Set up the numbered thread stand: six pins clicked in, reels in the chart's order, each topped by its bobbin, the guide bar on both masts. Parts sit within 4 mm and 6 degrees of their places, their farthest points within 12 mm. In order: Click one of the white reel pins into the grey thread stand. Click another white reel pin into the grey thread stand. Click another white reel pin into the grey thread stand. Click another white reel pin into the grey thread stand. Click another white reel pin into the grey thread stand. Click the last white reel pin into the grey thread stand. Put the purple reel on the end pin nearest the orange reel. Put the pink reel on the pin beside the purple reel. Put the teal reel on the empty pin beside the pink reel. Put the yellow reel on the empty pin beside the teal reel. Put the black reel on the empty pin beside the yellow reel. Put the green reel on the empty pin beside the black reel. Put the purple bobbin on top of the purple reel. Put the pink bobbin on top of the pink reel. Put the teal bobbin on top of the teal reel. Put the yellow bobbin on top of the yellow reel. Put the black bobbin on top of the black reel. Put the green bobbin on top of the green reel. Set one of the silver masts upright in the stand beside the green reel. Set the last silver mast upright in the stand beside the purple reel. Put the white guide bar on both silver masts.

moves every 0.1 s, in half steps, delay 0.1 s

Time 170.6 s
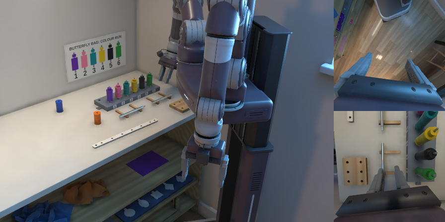C529 R506701694473593473421495561030e525586677 L533667454500600500595500468094e540544476

R521544475491516498500
R512542487
R505530494500502500500
R500514497
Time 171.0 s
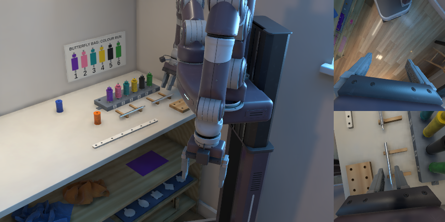C529 R509709690470591470429500570030e528594679 L533667454500600500595500468094e540544476

hold
hold
hold
hold
R501510498
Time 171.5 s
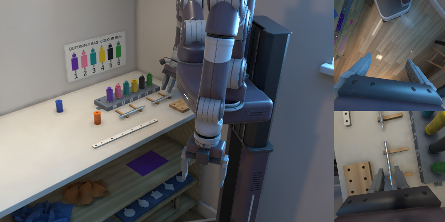C529 R509711690470591470429500571030e529595679 L533667454500600500595500468094e540544476

R501524498
R498538499
R498546499500502500500
R501538498
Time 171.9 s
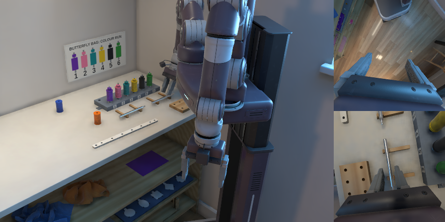C529 R509716690470591470429500571030e529600680 L533667454500600500595500468094e540544476

R501524498
R500510500
R498502499
hold
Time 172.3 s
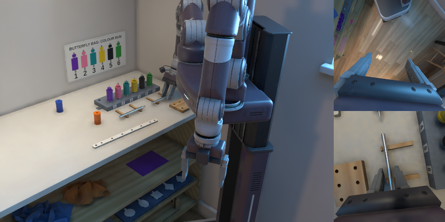C529 R509722690470591470430500571030e529606680 L533667455500600500595500468094e540544476

R500498497500500500470
hold
hold
hold
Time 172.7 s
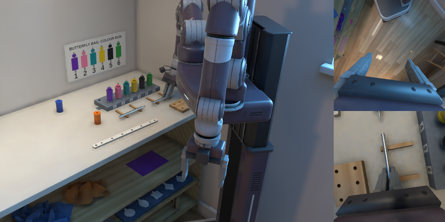C529 R509722689470591470430500571011e529606680 L533667454500600500595500468094e540544476

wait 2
R500482500
R499462502
R493434510500498500500
R485418517502494501500
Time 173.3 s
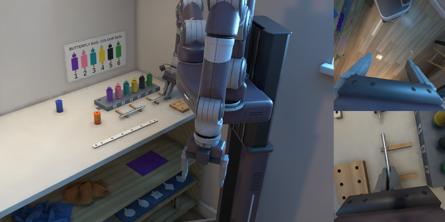C529 R509719690470591471430500571011e529602680 L533667455500600500595500468094e540544476

R486438519511488505500
R489466515521482513500
R491482513525478516500
R491482516527478515500
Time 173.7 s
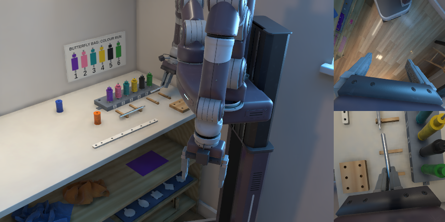C529 R507706693468592475424491565011e528591678 L533667454500600500595500468094e540544476

R490478517528478513500
R486472519528478513500
R485470521528478513500
R483470523529478511500
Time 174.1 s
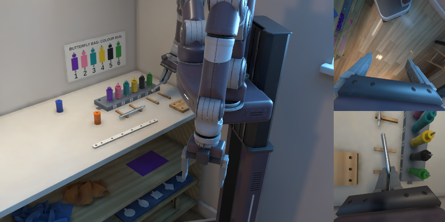C529 R504702697462592488417472548011e529587675 L533667454500600500595500468094e540544476

R482468524529478511500
R482468524529478511500
R482468524530478510500
R482468524531478508500
